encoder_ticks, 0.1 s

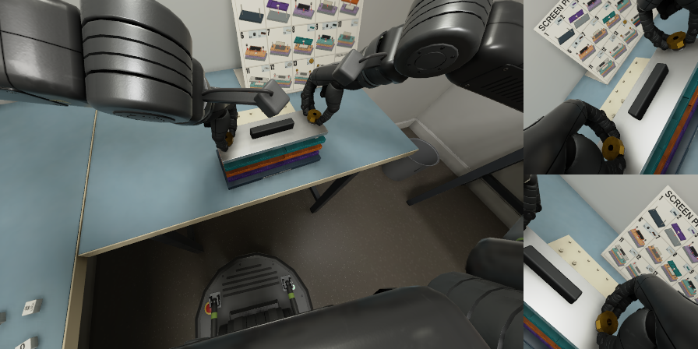R joints 123 66 -90 128 82 -74 47, 460 -212 123, 0 0 -100, 95 31 0, 22, tips 14 28 124, 24 65 125, 5 65 125, -10 40 57, -21 41 51. L joints 134 25 -98 124 -101 74 -94, 424 -5 121, 0 1 -100, -95 31 1, 22, tips 16 -28 124, 23 -64 125, 6 -66 125, -9 -41 58, -21 -41 52. Torso joints 145. Base. Camera 178 -18 400, 47 -13 -87, -20 -98 4
3451,2800,1029,3508,2979,1208,2586,22,14,28,124,24,65,125,5,65,125,-10,40,57,-21,41,51,3574,2328,931,3464,901,2885,979,22,16,-28,124,23,-64,125,6,-66,125,-9,-41,58,-21,-41,52,145,0,0,2048

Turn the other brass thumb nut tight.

3483,2701,1001,3533,2892,1017,2982,7,19,48,118,22,55,122,5,55,121,-10,41,57,-21,41,51,3504,2422,963,3443,966,2728,573,8,15,-47,118,22,-55,122,6,-58,122,-10,-42,57,-21,-41,52,145,0,0,2048
